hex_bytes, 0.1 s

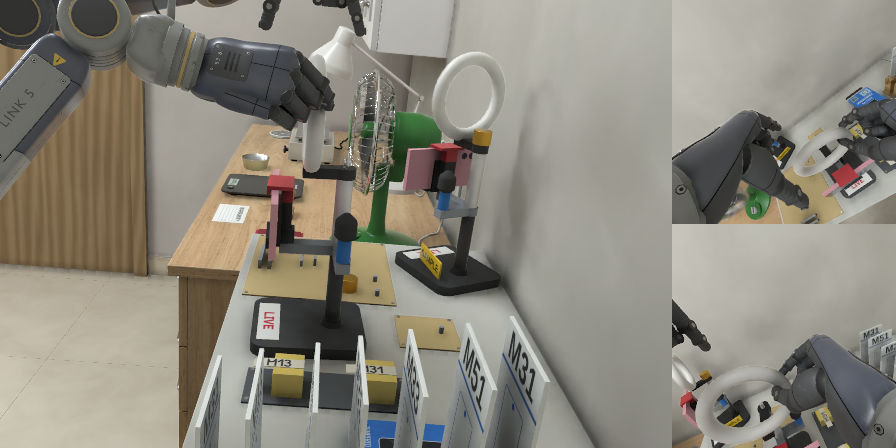R -14 122 703, 59 50 63, 79 -22 -57, 8, tips 15 31 124, 15 61 125, 7 45 63, -10 43 56, -22 42 51. L -24 41 801, 2 100 -2, -100 2 6, 71, tips 15 11 123, 16 -106 124, 6 -44 75, -10 -40 66, -22 -39 59. Camera 453, 3 35 94, 100 -9 0

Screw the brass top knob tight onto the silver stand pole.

7FD8037FE800800800FFF80080080080080080080080080080080080080080080079F8108137E180D8545F37FF76E80E7F989080F800800800800800800800800800
